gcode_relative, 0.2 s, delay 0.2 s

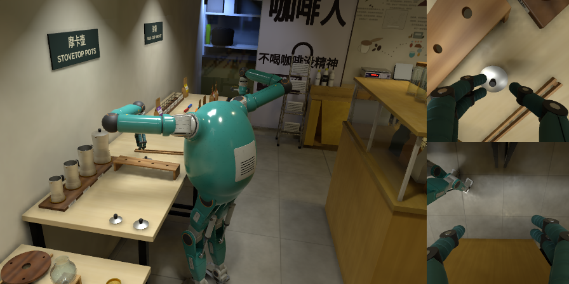R 196 -491 1107, -1 -1 -100, 58 -82 0, 100, tips 0 -60 145, 12 58 146, -12 58 147. L 395 214 955, -2 1 -100, 96 -27 -2, 33, tips 0 26 145, 12 -25 147, -12 -25 147. Base. Camera -1048 1248 1734, 60 -70 -39, -75 -66 5

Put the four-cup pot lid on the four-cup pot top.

T1 G91 G1 X0.0 Y0.0 Z0.0 A0.0 B0.0 C0.0 S101.1
T2 G91 G1 X-4.6 Y-5.3 Z-8.7 A0.0 B0.0 C0.0 S33.2
